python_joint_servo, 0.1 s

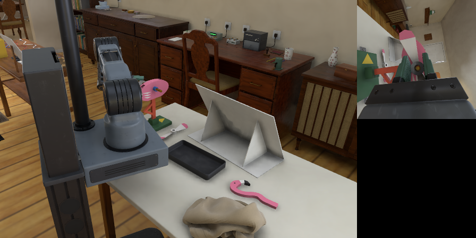R joints -85 69 70 -75 104 -129, 282 470 1001, 90 -43 2, -2 1 100, 28. Torso joints 585. Base. Camera -163 -895 1556, 38 79 -47, 90 -43 1
arm.servo_j([-1.477, 1.202, 1.226, -1.316, 1.809, -2.256])
arm.gripper.move(0.028)
torso.move(0.585)
base.move(0.000, 0.000, 0.000)

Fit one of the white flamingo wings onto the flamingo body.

arm.servo_j([-1.474, 1.193, 1.254, -1.323, 1.813, -2.226])
arm.gripper.move(0.000)
